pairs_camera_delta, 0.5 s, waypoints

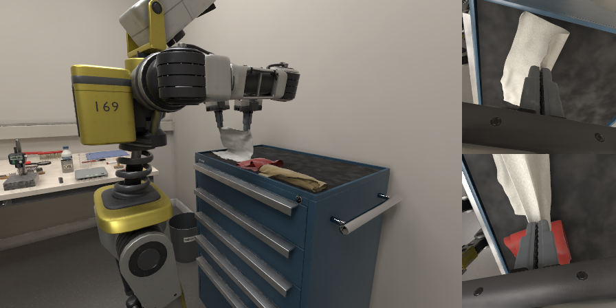R 67 -111 925, -4 94 34, 82 -16 55, 2. L -55 -145 1095, 12 99 12, 81 -16 56, 2. Base. Camera 614, 0 -98 -20

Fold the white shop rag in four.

R: position x=+15 y=-57 z=+0 rotation rx=+0.6 ry=+0.7 rz=-1.1 grip=+1 | L: position x=+15 y=-57 z=+0 rotation rx=+0.6 ry=-0.3 rz=-0.9 grip=+2 | base forward=+0 left=+0 turn_left=+0.0
